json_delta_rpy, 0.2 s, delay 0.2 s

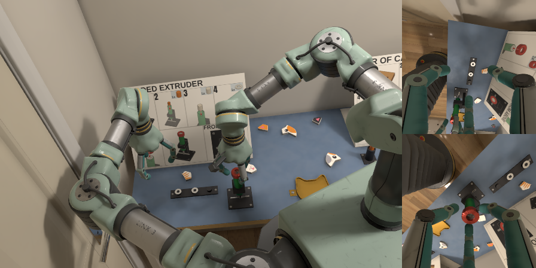R 472 36 157, 0 0 -100, 99 -12 0, 44, tips 0 -30 147, 26 15 147, -26 15 147. L 594 243 209, 0 0 -100, 97 25 0, 79, tips 0 48 147, 41 -24 147, -41 -24 147. Base. Camera -168 318 1079, 66 -20 -73, -43 -89 -14

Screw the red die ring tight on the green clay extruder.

{"right": {"position": {"x": 0.4, "y": 0.8, "z": -0.6}, "rotation": {"roll": 0.0, "pitch": 0.0, "yaw": 6.0}}}
